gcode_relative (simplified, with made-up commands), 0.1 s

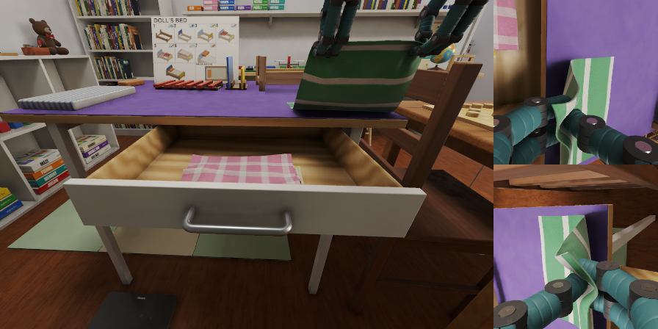R 643 -299 929, 56 0 -83, -83 -1 -56, 0, tips 0 1 144, 12 7 148, -12 9 144. L 639 -118 928, 56 1 -83, 83 1 56, 0, tips 0 -2 143, 12 -11 145, -12 -12 145. Base. Head 3 29. Camera 184 5 917, 88 4 -48, 5 -100 0

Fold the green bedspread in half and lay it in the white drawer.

T1 G91 G1 X-0.9 Y1.7 Z9.6 A-0.2 B1.6 C0.0 S0.0
T2 G91 G1 X-1.0 Y2.3 Z10.3 A0.3 B1.4 C0.1 S0.0
